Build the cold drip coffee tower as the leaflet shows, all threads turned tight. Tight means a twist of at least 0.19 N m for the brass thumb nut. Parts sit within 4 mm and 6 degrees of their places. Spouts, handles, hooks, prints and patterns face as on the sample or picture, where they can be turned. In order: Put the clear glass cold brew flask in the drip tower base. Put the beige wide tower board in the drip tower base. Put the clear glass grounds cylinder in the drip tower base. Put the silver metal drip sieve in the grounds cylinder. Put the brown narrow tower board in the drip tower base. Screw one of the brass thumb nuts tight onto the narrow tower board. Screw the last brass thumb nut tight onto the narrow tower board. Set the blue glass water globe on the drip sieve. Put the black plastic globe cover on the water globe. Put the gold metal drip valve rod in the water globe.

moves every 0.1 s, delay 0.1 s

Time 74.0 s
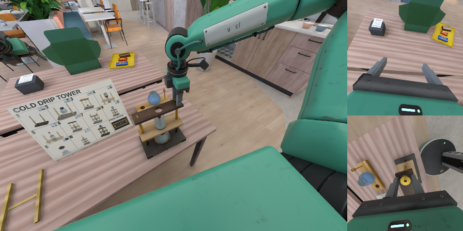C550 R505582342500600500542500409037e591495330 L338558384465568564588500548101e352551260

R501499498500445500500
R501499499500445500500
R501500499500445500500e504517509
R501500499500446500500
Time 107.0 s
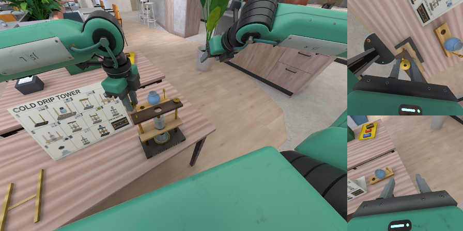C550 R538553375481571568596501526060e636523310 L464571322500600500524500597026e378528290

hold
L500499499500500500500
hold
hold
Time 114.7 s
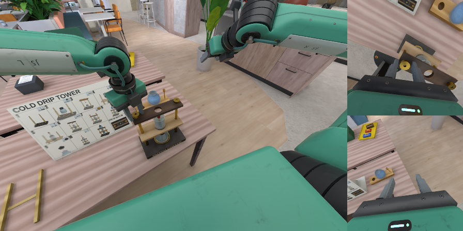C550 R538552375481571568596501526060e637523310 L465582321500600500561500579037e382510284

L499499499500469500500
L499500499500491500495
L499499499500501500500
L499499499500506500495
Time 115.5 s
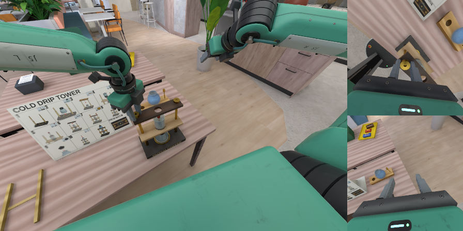C550 R538552375481571568596501527060e636523310 L465582321500600500548500588027e383506282

L499500499500554500500
L500500499500553500500
L500500499500554500500e496516506
L500500499500554500500
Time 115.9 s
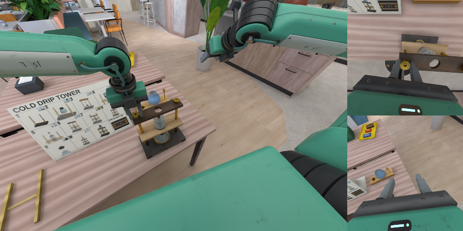C550 R538552375481571568596501527060e637523310 L465582321500600500596500528027e380514285

L500500499500554500500
L500500499499554500500
L500500499499554500500e498515505
L500500499500554499500
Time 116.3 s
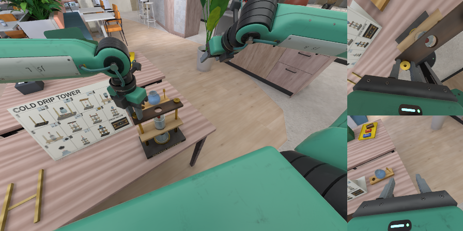C550 R538553375481571568596501527060e637524310 L465582321500600500587500451027e379521287

L500500499500554499500
L500500499500554499500
L500500499499554500500e499512504
L500500499499554500500
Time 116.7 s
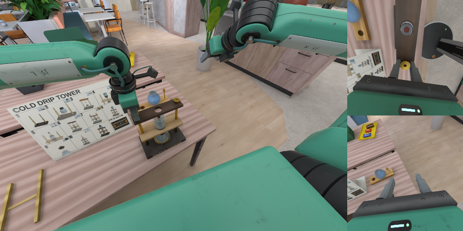C550 R538552375481571568596501527060e637523310 L465582321500600500526500403027e378527289

L500500499500554500500
L500500498500554499500
L500500498499554500500e501512504
L500500498499554500500
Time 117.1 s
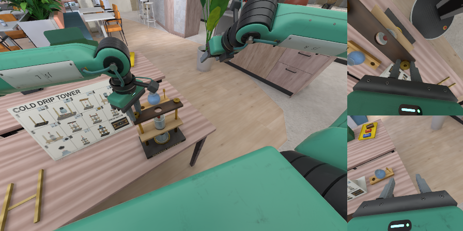C550 R538553375481571568596501527060e637524310 L465582321500600500449500414027e378532290

L500500498500555500500
L500500498500554500500
L500500498499554500500e502508503
L500500498499554500500
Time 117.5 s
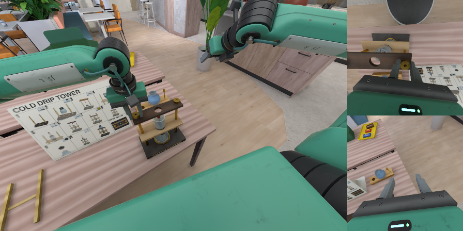C550 R538553375481571568596501527060e637523310 L465582321500600500403500477027e378537292

L500500498500554500500
L500500498500554500500
L500500498499554500500
L500500498499550500500
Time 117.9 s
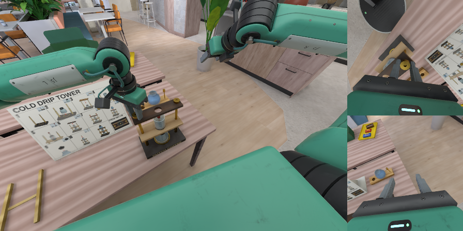C550 R538553374481571568596501527060e637523310 L465582321500600501415500553027e378541292

L500500498500532500500
L500500498500512500500
hold
hold
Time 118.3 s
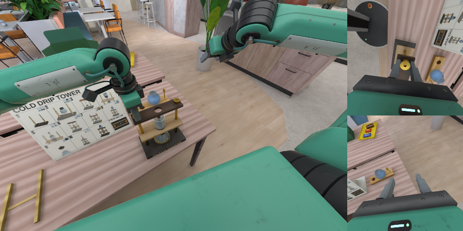C550 R538553374481571568596501526060e637523310 L465582321500600500450500586027e379544293

L500500498500478500510e498493498
L500500498500456500500
L499499499500446500500
L499499499501446500500
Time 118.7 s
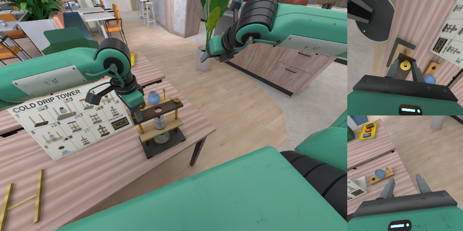C550 R538553374481571568596501526060e637523310 L466582321499600500426500567037e378541293

L499499499501447500500
L499499499500446500500e500490498
L499499499500446499500
L500499499501446500500
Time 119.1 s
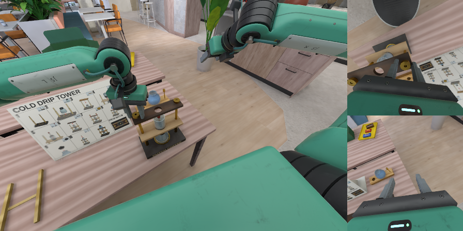C550 R538552375481571568596501526060e637523310 L465582321499600500400499494037e378537292

L499499498501446500500e500489497
L499499498500446500500
L499499498500447500500
L499499499501446500500
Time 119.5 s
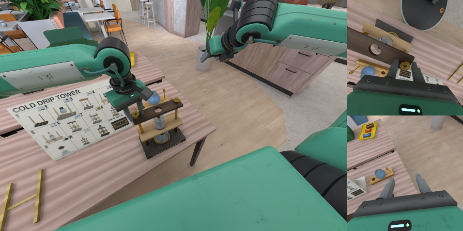C550 R538552375481571568596501527060e637523310 L465582321499600499434499425037e378533291

L500500499501447500500e500488497
L500499499500446500500
L500499499500446500500
L499499499501447500500e500488496
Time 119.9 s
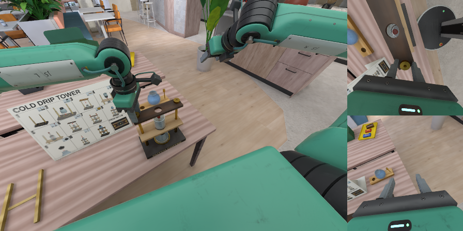C550 R538553375481571568596501526060e637523310 L465583321500600499508499400037e378528290

L499499498501446500500
L499499498501447500500
L499499499501447500500e501486495
L499499499500446500500
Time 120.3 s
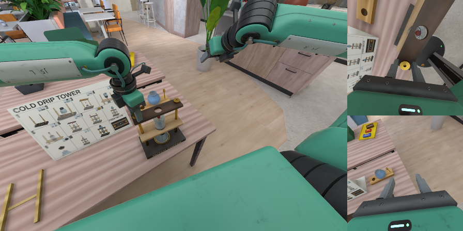C550 R538553375481571568596501526060e637524310 L465583321500600500576500435037e379523288

L500499499500446500500
L500499499501446500500
L500499499501447500500e504484495
L499499498500447500500
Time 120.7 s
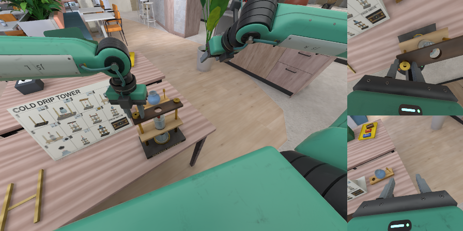C550 R538553375481571568596501526060e637523310 L465582321500600500600500510037e380516286

L499499498500447500500
L500499499501446500500e506483495
L499499499501446500500
L499499499500450500495
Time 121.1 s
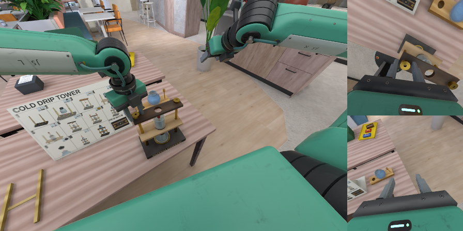C550 R538552375481571568596501526060e637523310 L465582321500600500563500578037e382509283

L499500498500469500500
L499499499500491500495
hold
L500499499500506500495
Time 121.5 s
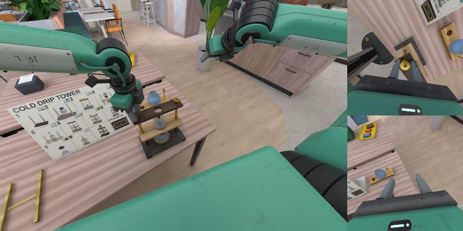C550 R538553375481571568596501526060e637523310 L465582321500600500521500598028e384505282

L500499499500522500500
L500499499500539500500e495511504
L500499499500549499500
L500499499500552499500
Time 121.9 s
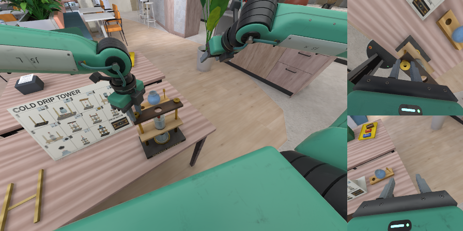C550 R538553375481571568596501527060e637523310 L465582321500600500550500587027e383507283

L500499499500553500500
L500500499500553500500
L500500499500554500500e495516505
L500500499500554500500
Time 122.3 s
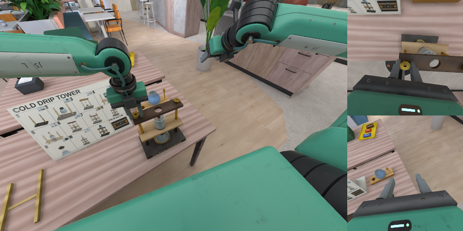C550 R538552375481571568596501527060e637523310 L465582321500600500596500527027e380515286

L500500499500554500500
L500500499500554499500
L500500499500554499500e498514504
L500500499500554500500
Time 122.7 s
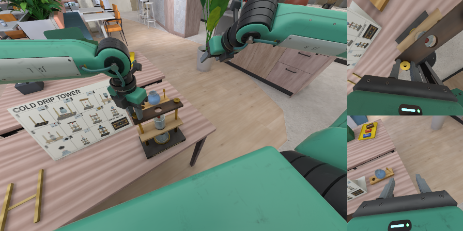C550 R538553375481571568596501527060e637524310 L465582321500600500587500450027e379522288

L500500499500553500500
L500500499499554500500
L500500499499554500500
L500500499500554500500e499511503
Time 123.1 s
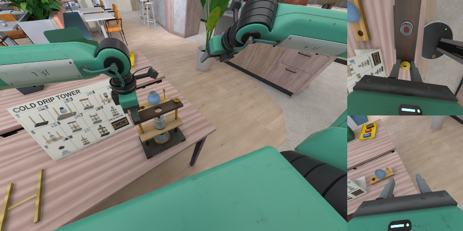C550 R538553375481571568596501527060e637524310 L465582321500600500525500403027e378527289

L500500499500554499500
L500500498499553499500
L500500498499553500500
L500500499500553500500
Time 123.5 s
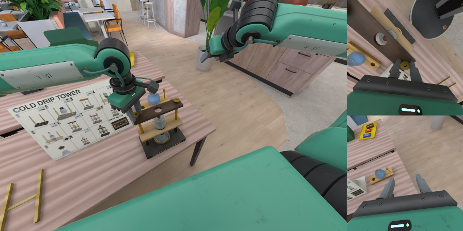C550 R538553375481571568596501527060e637524310 L465582321500600500448500414027e378532291

L500500499500554500500e501510503
L500500499500554500500
L500500499500553500500
L500500498499553500500
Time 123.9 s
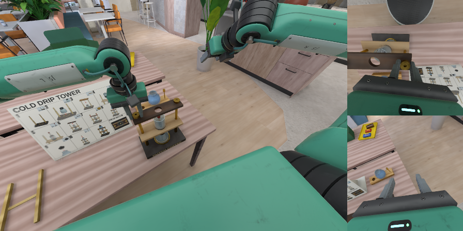C550 R538552375481571568596501527060e637524310 L465583321500600500403500477027e378537292

L500500498499554500500
L500500499500554500500e501508502
L500500499500553500500
L500500499500550500500
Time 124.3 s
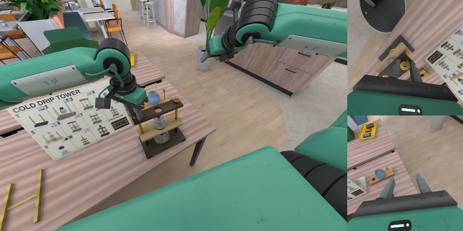C550 R538553375481571568596501526060e637523310 L465583321500600500415500552027e378541293

L500500499500532500500
hold
hold
hold
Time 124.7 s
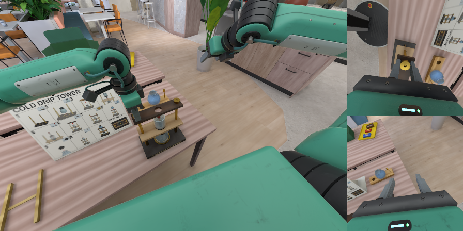C550 R538552375481571568596501527060e637523310 L465583321500600500449499586027e379543293

L500500498500478500510
L500500498500456500500
L500499499500447500500e499490498
L499499499501445500500
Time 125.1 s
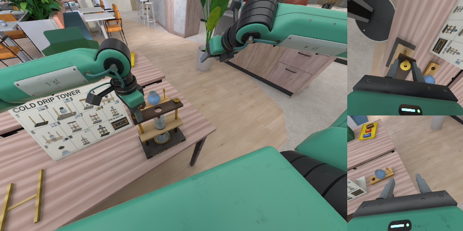C550 R538553375481571568596501526060e637523310 L465583321499600500425500566037e379542293

L499499498501446500500
L499499498500446499500
L499499499500445499500e499490497
L499499499501445500500
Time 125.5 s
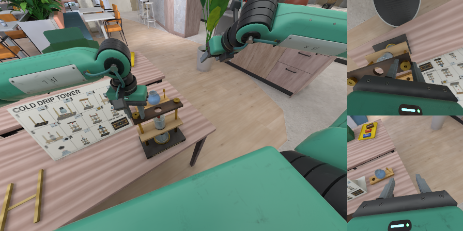C550 R538552375481571568596501526060e637523310 L465583321500600500400500492037e378538292

L499499499501446500500
L500499498500446500500
L499499498500446500500e500488497
L499499499500446500500
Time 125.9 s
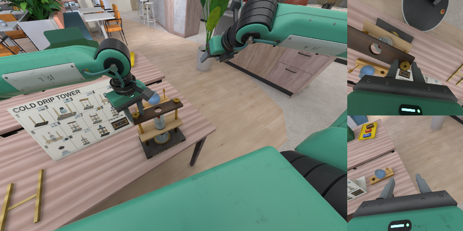C550 R538553375481571568596501526060e637523310 L465583321500600500437500422037e378534291

L499499499501446500500
L500500499501446500500
L500499499500446500500e501488497
L499499499500445500500
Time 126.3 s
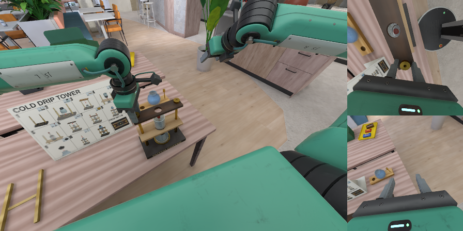C550 R538553375481571568596501526060e637523310 L465583321500600500511500401037e378529290

L499499499501445500500
L500499498501446500500e501486496
L499499498500446500500
L499499499500446500500
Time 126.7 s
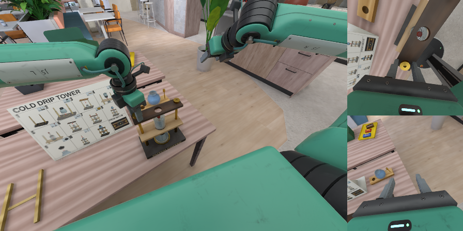C550 R538553375481571568596501526060e637523310 L465583321500600500580500440037e379523288

L500499499501446500500e503487496
L499499499501446500500
L499499499501446500500e504482494
L499499498500447500500
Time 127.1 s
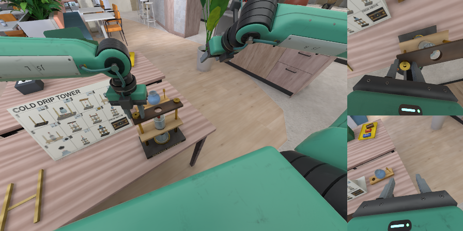C550 R538553375481571568596501526060e637523310 L465583321500600500599500516037e380517286

L500499498500446500500
L500499499500446500500
L499499499501446500500
L499499499501450500495e507483494
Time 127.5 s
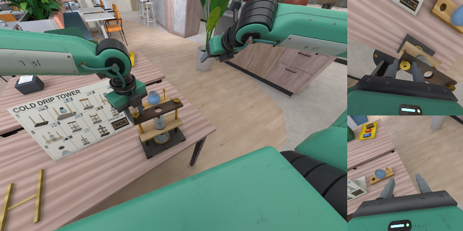C550 R538553375481571568596501526060e637523310 L465583321500600500558500582037e382509284

L500499498500469500500
L500499499500490500500
L499500499500501500495
L499500499500506500500
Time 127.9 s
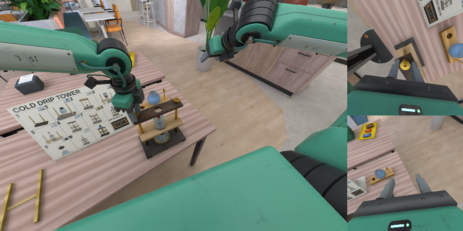C550 R538552375481571568596501526060e637523310 L465583321500600500514500599032e384504282

L499500499500522500495
L499500499500540500500
L499500499500550500500
L499500499500553500500
